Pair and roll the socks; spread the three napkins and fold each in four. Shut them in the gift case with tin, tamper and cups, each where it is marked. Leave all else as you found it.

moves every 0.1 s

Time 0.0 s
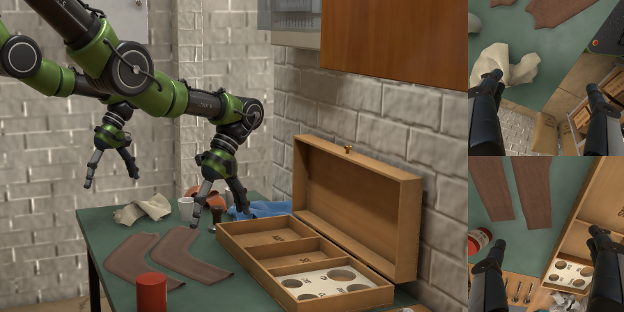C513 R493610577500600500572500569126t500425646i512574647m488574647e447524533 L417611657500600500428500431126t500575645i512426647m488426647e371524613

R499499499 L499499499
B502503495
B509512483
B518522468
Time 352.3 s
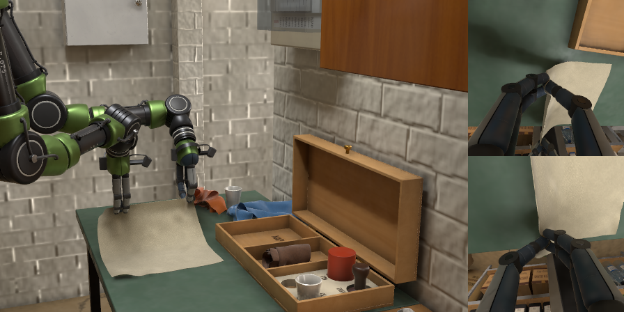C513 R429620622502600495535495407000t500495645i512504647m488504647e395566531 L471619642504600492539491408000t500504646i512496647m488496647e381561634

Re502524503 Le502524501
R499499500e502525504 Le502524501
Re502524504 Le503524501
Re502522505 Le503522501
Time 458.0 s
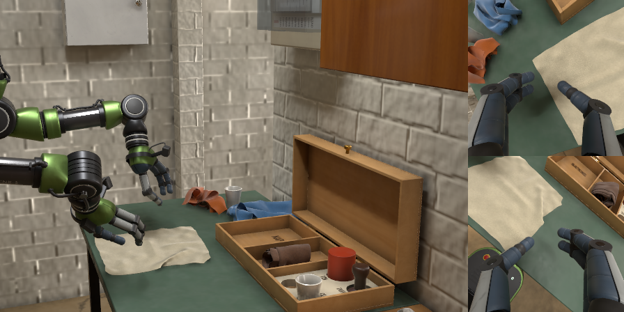C513 R443621569553570548582474449037t500473645i512526646m488526647e351553504 L454618644540590516477526406036t500527646i512474647m488474647e353562624

R497499504524535525500 L520496499492484502500
R494499508510521517500 L514498495494488503500
R491498515499512514500 L512499490495490505500
R489497520494509514500 L513499487495489506500
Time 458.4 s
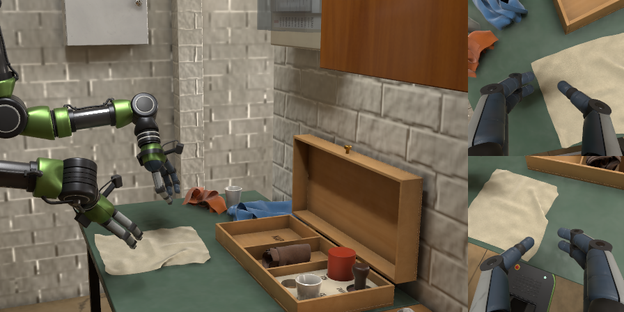C513 R441621572549576543567498426037t500473645i512526646m488526647e350552503 L460618642533593514490519402036t500527646i512474647m488474647e360562625

R488497524492509515500 L515499485494488507500
R487497525491510516500 L515500484494487508500
R487497526490510517500 L515500484494487508500
R486497526490510517500 L515500484494487508500
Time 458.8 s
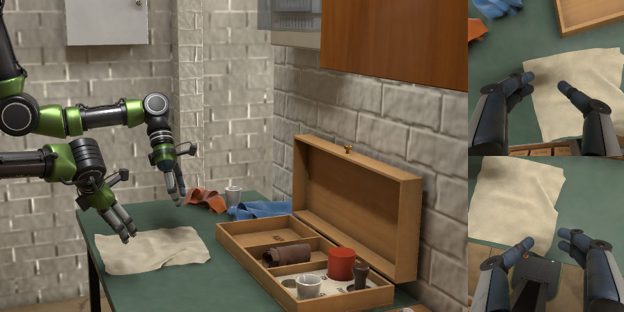C513 R437621580537588528558501419037t500473645i512526646m488526647e360554496 L465618637522597512504512401036t500527646i512474647m488474647e367561627

R486497526490510517500 L515499485494487508500
R486497525490510517500 L515499485493487508500
R486497525491510517500 L515499485493487508500
R486498525491510517500 L515500484493487508500
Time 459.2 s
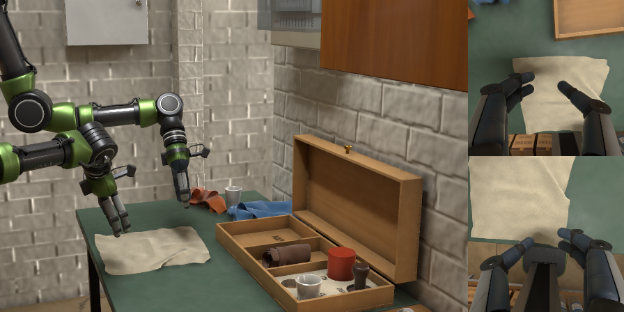C513 R432620589521597514548502412037t500473645i512526646m488526647e372558499 L470618632511599507519505402036t500527646i512474647m488474647e375559628

R487498525490510517500 L515500484494487508500
R487498524490510517500 L514499485494487507500
R489498521492509514500 L512499487495489506500
R491498516494507511500 L509499490496491505500
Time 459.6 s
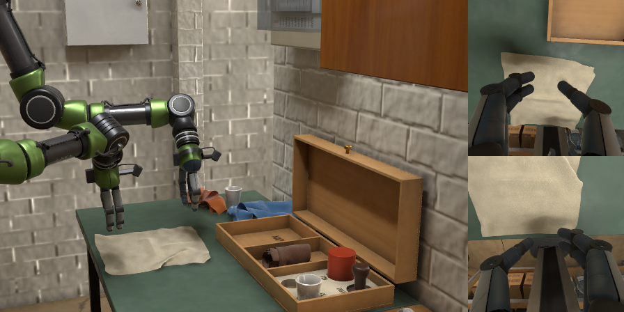C513 R428620596505600502538501407037t500473645i512526646m488526647e381561508 L475618627502600502532501405036t500527646i512474647m488474647e382557628

R494498509496504507500 L505499494
hold
R498500501
hold
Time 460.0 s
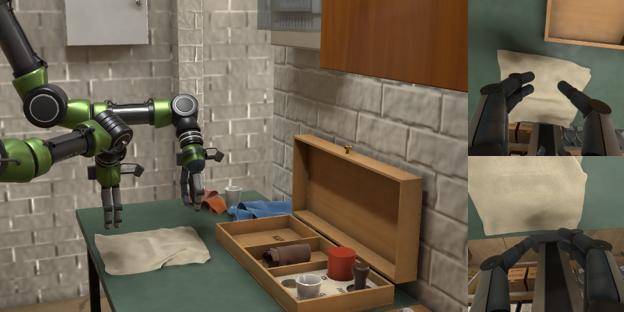C513 R427620598500600500535500406037t500473645i512526646m488526647e384562511 L476618626500600500535501406036t500527646i512474647m488474647e384556628

R499500500
hold
R499501501 L500502500
R497504504 L500505500
R495508507 L500510500
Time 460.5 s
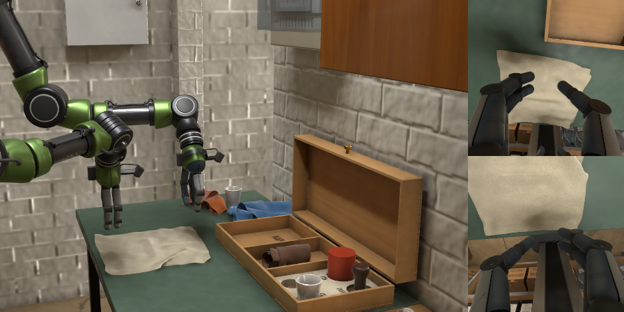C513 R427620598500600500536500407037t500473645i512526646m488526647e384562511 L476619626500600500535501406036t500527646i512474647m488474647e384556628

R493512511499500499500 L501515500
R492516513 L501519500501500500500
R492519513499501499500 L501522500
R493521511499501500500 L501523500501501500500
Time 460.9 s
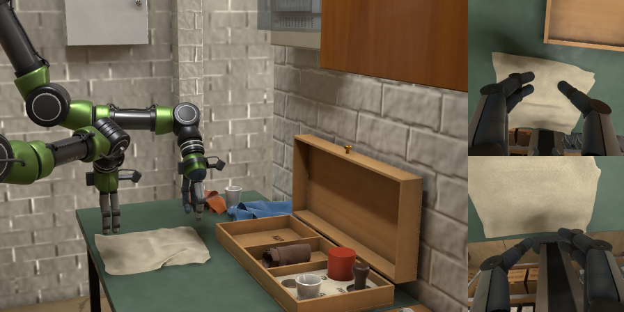C513 R425625602501600498535498406037t500473645i512526646m488526647e386562513 L476625626500600501535501406036t500527646i512474647m488474647e386555628

R494522510 L501524500501501500500
R495523508 L501524500
R496524506 L500525499
R497524504 L500525499
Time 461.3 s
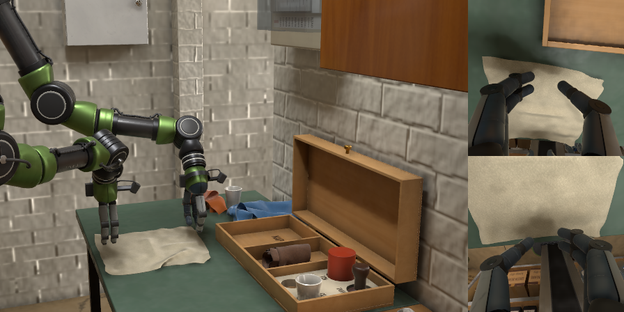C513 R423633605500600497535497406037t500473645i512526646m488526647e388562516 L477634626499600502534502406036t500527646i512474647m488474647e389554629

R498524502 L500524500
R498522501 L500522500
R499519500 L499518500
R499513500 L499512500
